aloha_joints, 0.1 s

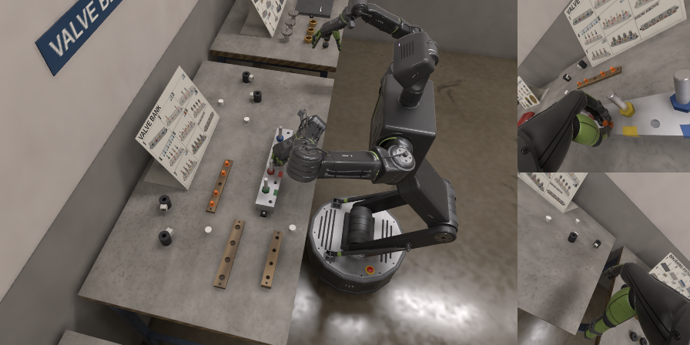R joints 106 105 -76 118 -88 82 -167, 334 -472 218, -1 0 -100, 100 0 -1, 96, tips 15 -12 123, 23 106 124, 6 106 125, -10 40 66, -21 39 60. L joints 108 28 -115 128 60 -91 129, 421 116 69, 5 3 -100, -89 -44 -6, 4, tips 14 -37 124, 23 -56 125, 5 -55 125, -10 -43 56, -22 -42 51. Torso joints 349. Base. Camera 282 1034 1212, 15 -59 -80, -97 -24 -1
[1.891, 0.483, -2.013, 2.227, 1.047, -1.590, 2.244, 0.04, 0.014, -0.037, 0.124, 0.023, -0.056, 0.125, 0.005, -0.055, 0.125, -0.010, -0.043, 0.056, -0.022, -0.042, 0.051, 1.846, 1.833, -1.320, 2.053, -1.541, 1.439, -2.915, 1.00, 0.015, -0.012, 0.123, 0.023, 0.106, 0.124, 0.006, 0.106, 0.125, -0.010, 0.040, 0.066, -0.021, 0.039, 0.060, 0.349, 0.000, 0.000, 0.000]

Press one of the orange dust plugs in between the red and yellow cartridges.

[1.876, 0.479, -2.023, 2.224, 1.031, -1.586, 2.252, 0.00, 0.016, -0.051, 0.119, 0.021, -0.046, 0.121, 0.005, -0.048, 0.122, -0.011, -0.043, 0.056, -0.021, -0.042, 0.051, 1.845, 1.832, -1.321, 2.052, -1.542, 1.439, -2.915, 1.00, 0.015, -0.012, 0.123, 0.023, 0.106, 0.124, 0.005, 0.106, 0.125, -0.010, 0.040, 0.066, -0.021, 0.039, 0.060, 0.349, 0.000, 0.000, 0.000]
